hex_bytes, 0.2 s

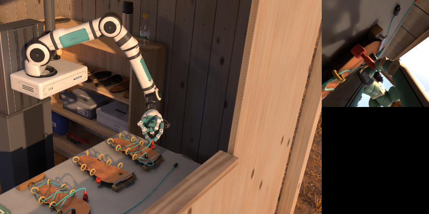R 19 898 1561, 3 44 -90, -27 -86 -44, 37, tips 0 25 108, 12 -3 149, 16 22 108, -16 22 108, -10 -3 148. Base. Camera 975, 3 43 90, 100 -7 0

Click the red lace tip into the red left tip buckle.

7F77E1810800800800C46800800800800800800800800800800800800800800800800800800
